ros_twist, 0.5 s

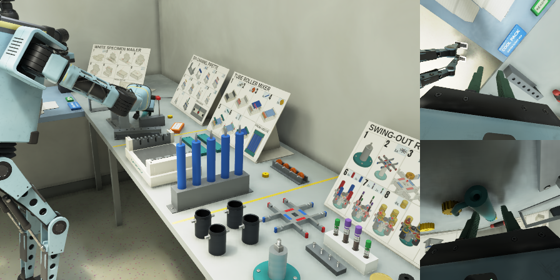R 635 -87 821, 47 54 -70, -66 74 12, 48. L 418 267 993, -1 1 -100, 100 1 -1, 30. Base. Camera -666 -1689 1508, 69 61 -38, 66 -75 0

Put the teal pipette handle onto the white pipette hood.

right_twist: {linear: {x: -0.001, y: 0.000, z: -0.003}, angular: {x: 0.00, y: 0.00, z: 0.00}}
right_gripper: {position: 0.048}
left_twist: {linear: {x: 0.000, y: 0.000, z: 0.000}, angular: {x: 0.00, y: 0.00, z: 0.00}}
left_gripper: {position: 0.030}
cmd_vel: {linear: {x: 0.000, y: 0.000}, angular: {z: 0.000}}
